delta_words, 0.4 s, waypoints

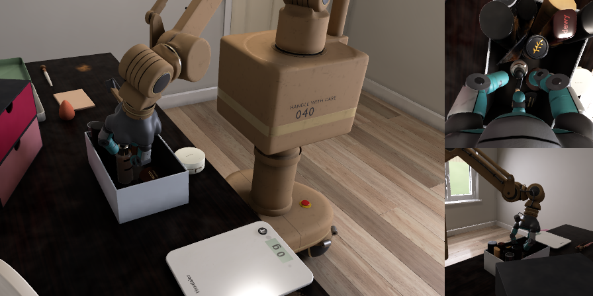R -172 486 750, -25 92 29, 95 19 23, 38, tips 0 -30 120, 25 15 120, -25 15 120. Camera 588, 3 54 84, 100 -5 0

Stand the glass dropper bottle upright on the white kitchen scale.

R left 5 down 14 away 6 open 1t500500501i500500500m500500500
